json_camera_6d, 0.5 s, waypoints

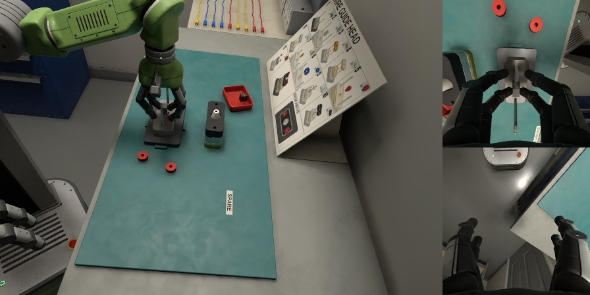R -309 141 348, -11 63 77, 79 -41 45, 126, tips 18 -74 147, 18 74 147, -18 74 147, -18 -74 147. L -140 -91 702, -11 63 77, -99 -10 -6, 26, tips 18 21 147, 18 -21 147, -18 -13 147, -18 14 148. Base. Camera 580, 11 -63 -77
{"right": {"position": [-0.309, 0.141, 0.348], "rotation": [-0.597, -0.659, 0.457, 0.795, -0.409, 0.448], "gripper": 0.126, "thumb": [0.018, -0.074, 0.147], "index": [0.018, 0.074, 0.147], "middle": [-0.018, 0.074, 0.147], "ring": [-0.018, -0.074, 0.147]}, "left": {"position": [-0.140, -0.091, 0.702], "rotation": [-0.036, 0.770, -0.637, -0.993, -0.099, -0.064], "gripper": 0.026, "thumb": [0.018, 0.021, 0.147], "index": [0.018, -0.021, 0.147], "middle": [-0.018, -0.013, 0.147], "ring": [-0.018, 0.014, 0.148]}, "base": [0.000, 0.000, 0.000]}

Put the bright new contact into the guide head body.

{"right": {"position": [-0.309, 0.141, 0.348], "rotation": [-0.597, -0.660, 0.456, 0.795, -0.410, 0.447], "gripper": 0.126, "thumb": [0.018, -0.074, 0.147], "index": [0.018, 0.074, 0.147], "middle": [-0.018, 0.074, 0.147], "ring": [-0.018, -0.074, 0.147]}, "left": {"position": [-0.143, -0.080, 0.715], "rotation": [-0.036, 0.770, -0.637, -0.994, -0.096, -0.060], "gripper": 0.026, "thumb": [0.018, 0.021, 0.147], "index": [0.018, -0.021, 0.147], "middle": [-0.018, -0.007, 0.146], "ring": [-0.018, 0.008, 0.145]}, "base": [0.000, 0.000, 0.000]}
